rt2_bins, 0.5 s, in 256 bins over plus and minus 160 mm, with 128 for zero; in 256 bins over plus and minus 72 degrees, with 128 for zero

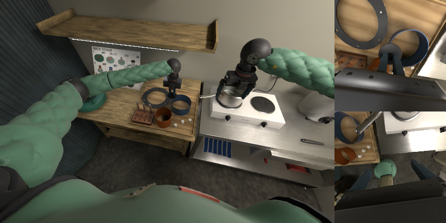R 586 -260 1124, 0 0 -100, 0 -100 0, 110. L 754 26 945, 0 0 -100, -14 -99 0, 15. Base. Camera 139 4 1557, 60 6 -80, 9 -100 0

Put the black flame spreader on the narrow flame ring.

0 128 128 128 128 128 128 0 129 221 143 128 128 128 255 128 128 128
